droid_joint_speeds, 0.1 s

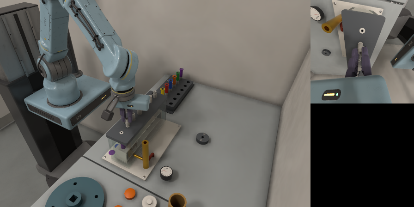R joints 13 24 -3 103 -16 62 -143, 525 -128 998, -1 0 -100, -94 -34 1, 9. Torso joints 491. Camera 857 -538 1464, -38 69 -62, 88 48 0

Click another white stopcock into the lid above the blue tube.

[0.01, 0.10, 0.01, 0.02, 0.04, -0.14, 0.05, 1.00, 0.000]
